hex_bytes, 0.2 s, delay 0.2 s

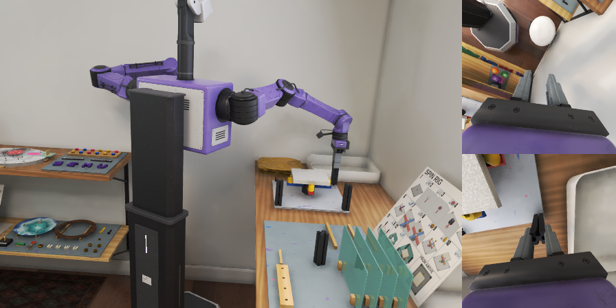R 509 549 1737, 0 100 -1, 7 1 100, 26. L -280 373 1975, 0 100 0, -23 0 97, 33. Base. Camera 666, 1 29 96, 100 -5 0

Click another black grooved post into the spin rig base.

80180085D800800800FFF800800800800800800A53800800800
